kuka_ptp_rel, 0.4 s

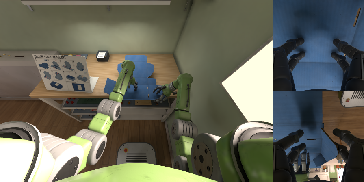R joints 15 -14 72 46 90 -140 -129, 494 -163 894, 1 56 -83, -100 2 0, 64, tips 18 -40 146, 18 40 147, -18 41 147, -18 -40 147. L joints -16 18 49 36 46 -129 -30, 590 55 878, 1 -1 -100, 2 100 -1, 63, tips 18 40 146, 18 -40 146, -18 -40 147, -18 40 146. Torso joints 699. Base. Head 0 55. Camera 101 0 1535, 57 0 -82, 0 -100 0

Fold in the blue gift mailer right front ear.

R: PTP_REL {A1 -1.20, A2 13.05, A3 -7.96, A4 -7.98, A5 2.60, A6 5.00, A7 -2.11}
R: GRIP(64.5)
R: SET_middle({middle_x 0.0, middle_y -1.4, middle_z -0.6})
L: PTP_REL {A1 0.03, A2 -0.24, A3 0.23, A4 0.13, A5 0.09, A6 -0.12, A7 0.05}
L: GRIP(66.8)
L: SET_index({index_x 0.0, index_y -1.0, index_z 0.0})
